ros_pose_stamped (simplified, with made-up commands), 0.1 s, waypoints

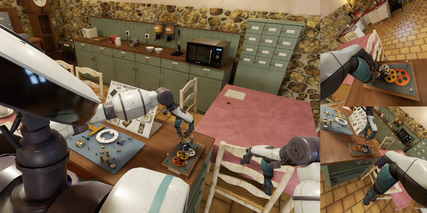R 495 -455 251, -1 -1 -100, 87 50 -1, 119, tips 21 -14 152, 30 130 154, 6 130 155. L 759 -128 162, -2 -1 -100, -32 95 0, 6, tips 21 -44 153, 34 -71 154, 8 -71 155. Base. Camera -108 -245 837, 83 25 -50, 30 -95 3
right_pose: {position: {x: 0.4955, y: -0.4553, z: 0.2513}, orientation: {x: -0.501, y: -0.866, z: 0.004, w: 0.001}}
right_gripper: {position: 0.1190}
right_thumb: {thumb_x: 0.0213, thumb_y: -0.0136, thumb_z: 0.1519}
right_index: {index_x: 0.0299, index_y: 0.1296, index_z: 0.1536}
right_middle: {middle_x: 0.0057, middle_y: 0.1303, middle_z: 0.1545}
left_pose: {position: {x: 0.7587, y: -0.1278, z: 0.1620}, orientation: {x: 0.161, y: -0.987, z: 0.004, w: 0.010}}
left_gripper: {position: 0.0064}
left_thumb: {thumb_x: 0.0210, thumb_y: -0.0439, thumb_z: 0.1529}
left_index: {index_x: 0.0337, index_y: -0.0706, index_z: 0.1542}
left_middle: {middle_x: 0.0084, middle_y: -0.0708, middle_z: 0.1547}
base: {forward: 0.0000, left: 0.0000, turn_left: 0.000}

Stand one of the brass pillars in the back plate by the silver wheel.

right_pose: {position: {x: 0.4953, y: -0.4559, z: 0.2514}, orientation: {x: -0.501, y: -0.866, z: 0.003, w: 0.001}}
right_thumb: {thumb_x: 0.0212, thumb_y: -0.0135, thumb_z: 0.1519}
right_index: {index_x: 0.0300, index_y: 0.1295, index_z: 0.1536}
left_pose: {position: {x: 0.7726, y: -0.1541, z: 0.1613}, orientation: {x: 0.164, y: -0.986, z: -0.004, w: 0.000}}
left_gripper: {position: 0.0000}
left_thumb: {thumb_x: 0.0207, thumb_y: -0.0484, thumb_z: 0.1518}
left_index: {index_x: 0.0333, index_y: -0.0699, index_z: 0.1539}
left_middle: {middle_x: 0.0088, middle_y: -0.0684, middle_z: 0.1537}
base: {forward: 0.0000, left: -0.0003, turn_left: 0.000}
